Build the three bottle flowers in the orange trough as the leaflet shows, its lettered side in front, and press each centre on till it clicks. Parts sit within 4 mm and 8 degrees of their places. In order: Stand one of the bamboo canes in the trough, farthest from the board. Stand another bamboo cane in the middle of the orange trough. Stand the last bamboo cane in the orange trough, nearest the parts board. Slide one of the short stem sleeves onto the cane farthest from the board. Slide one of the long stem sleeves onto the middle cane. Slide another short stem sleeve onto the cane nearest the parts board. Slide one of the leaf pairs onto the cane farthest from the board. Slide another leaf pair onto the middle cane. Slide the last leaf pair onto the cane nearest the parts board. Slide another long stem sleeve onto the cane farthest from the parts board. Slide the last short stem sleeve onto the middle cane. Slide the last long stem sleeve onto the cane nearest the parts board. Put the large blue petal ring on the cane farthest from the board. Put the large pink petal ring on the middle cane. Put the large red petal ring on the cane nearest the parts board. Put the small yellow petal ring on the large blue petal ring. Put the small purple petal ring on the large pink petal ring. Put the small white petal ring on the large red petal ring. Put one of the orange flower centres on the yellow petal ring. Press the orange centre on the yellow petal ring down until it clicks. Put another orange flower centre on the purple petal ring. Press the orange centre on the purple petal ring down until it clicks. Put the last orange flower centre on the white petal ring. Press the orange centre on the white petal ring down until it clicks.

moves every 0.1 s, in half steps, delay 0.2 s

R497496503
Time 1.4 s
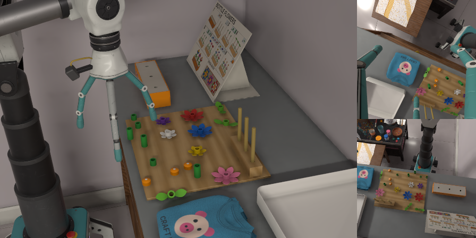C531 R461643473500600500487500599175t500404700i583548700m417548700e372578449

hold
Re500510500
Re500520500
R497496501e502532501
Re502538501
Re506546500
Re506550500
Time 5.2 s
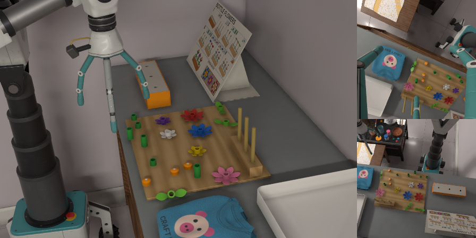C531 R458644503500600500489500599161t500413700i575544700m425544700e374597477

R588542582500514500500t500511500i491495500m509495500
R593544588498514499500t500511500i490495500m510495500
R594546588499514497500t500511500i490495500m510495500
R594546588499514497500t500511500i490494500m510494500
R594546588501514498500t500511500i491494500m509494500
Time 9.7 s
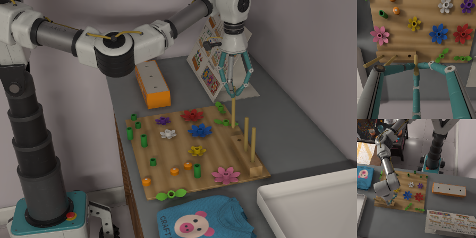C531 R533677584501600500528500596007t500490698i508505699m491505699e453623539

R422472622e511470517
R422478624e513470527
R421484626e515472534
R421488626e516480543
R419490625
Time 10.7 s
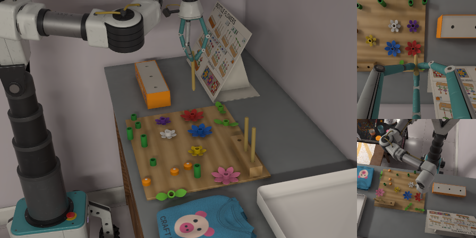C531 R500670638501600500528500596007t500490698i508505699m491505699e459612555

R422498624
R422500624
R421502626e499500596
R421502626i487494495m512492495e495496601
R421502626
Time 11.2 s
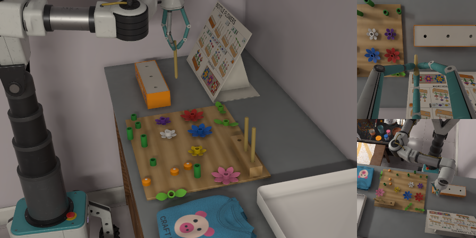C531 R486670661500600500528500596007t500490698i508505699m491505699e461613575

R422504624
R422506624
R422508624
R422508622
R425510617
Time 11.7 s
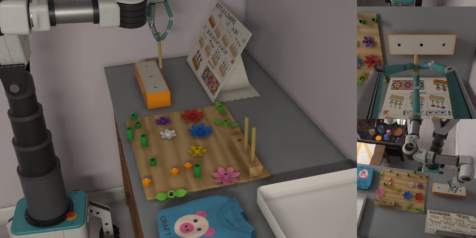C531 R469672690500600500528500596007t500490698i508505699m491505699e458612598

R433510605
R447512582e466496577
R462510558
R476506534
hold
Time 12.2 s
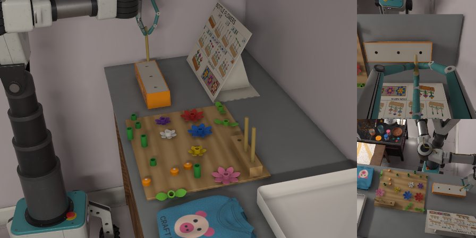C531 R458674708500600499528501596007t500490698i508505699m491505699e450612617

hold
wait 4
R496496499
hold
hold
hold
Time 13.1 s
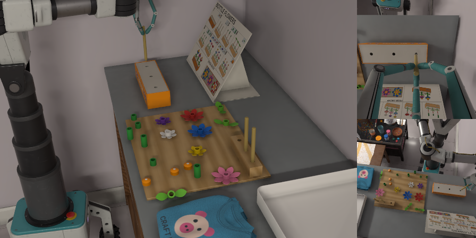C531 R457674710500600500528500596007t500490698i508505699m491505699e449612618

R498512499501500498500
R499524497503500497500
R499534497
R499532497
R498526499i488493495m513493494
R497524501
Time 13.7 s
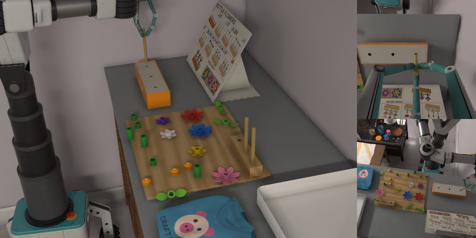C531 R457679709501600501528498596007t500490698i508505699m491505699e450615617

R498530499
R498540499
R498546499
R497546501
R497536501
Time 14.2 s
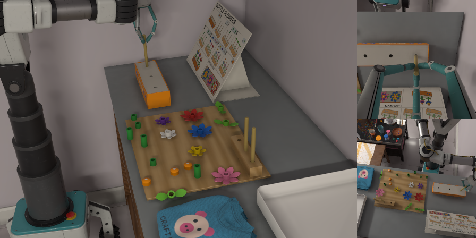C531 R457685709501600501528498596007t500490698i508505699m491505699e449619617

R498524499
hold
hold
hold
Rt500506498i491495496m510494496
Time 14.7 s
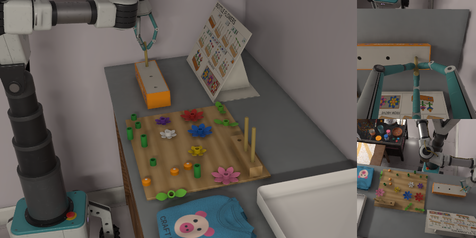C531 R457691709501600502528498596007t500490698i508505699m491505699e449622616

Rt500502499i497498499m503498499
Rt500499500i501500500m499500500
Rt500499500i501501500m499501500
Rt500498500i501501500m499501500
Rt500498500i502501500m498501500
Rt500494500i506504500m495503500
Rt500488501i511506500m490506500
Rt500490501i510506500
